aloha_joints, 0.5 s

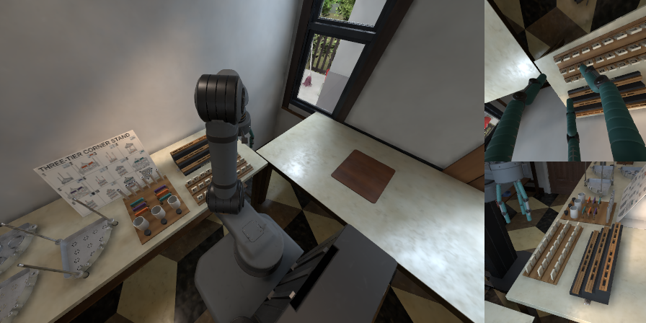R joints 2 45 6 119 -17 51 -75, 442 -258 266, 12 -18 -98, -28 94 -21, 82. Torso joints 778. Base. Camera -1 118 828, 49 -42 -76, -65 -76 0
[0.030, 0.779, 0.101, 2.069, -0.289, 0.886, -1.304, 0.64, 0.778, 0.000, 0.000, 0.000]

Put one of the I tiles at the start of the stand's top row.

[-0.134, 0.822, 0.036, 2.363, -0.265, 0.401, -1.222, 0.21, 0.778, 0.000, 0.000, 0.000]
